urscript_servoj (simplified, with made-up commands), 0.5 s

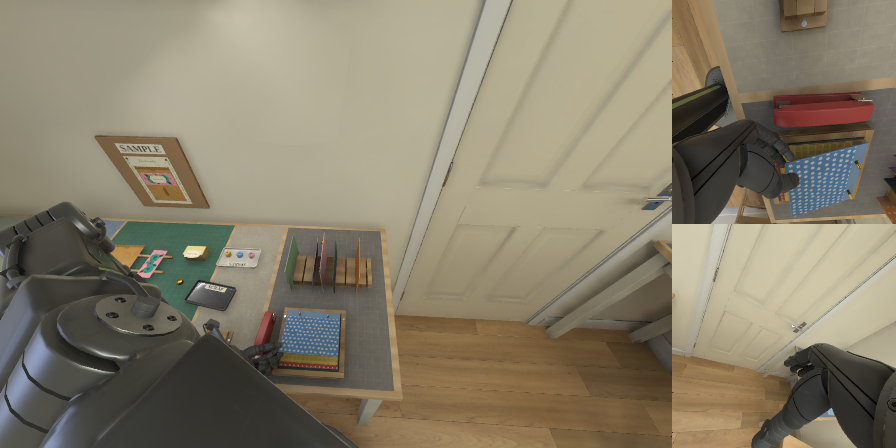R joints 30 115 -8 116 107 -66 22, 404 -400 543, 0 0 -100, 100 0 0, 81, tips 13 -10 103, 18 89 104, 3 90 105, -11 90 102, -24 88 86. L joints 35 80 -123 118 -67 -32 -47, 225 285 61, 86 -44 -27, 32 5 94, 15, tips 12 -26 104, 20 -53 105, 5 -53 105, -8 -34 52, -18 -33 47. Torso joints 868. Base. Head 33 46. Camera 119 43 739, 58 38 -72, 54 -84 0
right: servoj([0.5280, 2.0026, -0.1389, 2.0294, 1.8665, -1.1593, 0.3927])
right: rq_move(0)
right: set_thumb([0.013, -0.010, 0.103])
right: set_index([0.018, 0.089, 0.104])
right: set_middle([0.003, 0.090, 0.105])
right: set_ring([-0.011, 0.090, 0.102])
right: set_little([-0.024, 0.088, 0.086])
left: servoj([0.6164, 1.3888, -2.1480, 2.0615, -1.1637, -0.5604, -0.8264])
left: rq_move(209)
left: set_thumb([0.012, -0.026, 0.104])
left: set_index([0.020, -0.053, 0.105])
left: set_middle([0.005, -0.053, 0.105])
left: set_ring([-0.008, -0.034, 0.052])
left: set_little([-0.018, -0.033, 0.047])
set_torso([0.868])
set_base([0.000, 0.000, 0.0000])
set_head([0.5721, 0.8024])

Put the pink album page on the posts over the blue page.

left: servoj([0.6053, 1.4533, -2.0780, 2.1014, -1.4157, -0.5748, -0.1387])
left: set_ring([-0.008, -0.034, 0.054])
left: set_little([-0.018, -0.033, 0.048])
set_base([0.000, 0.000, 0.0001])
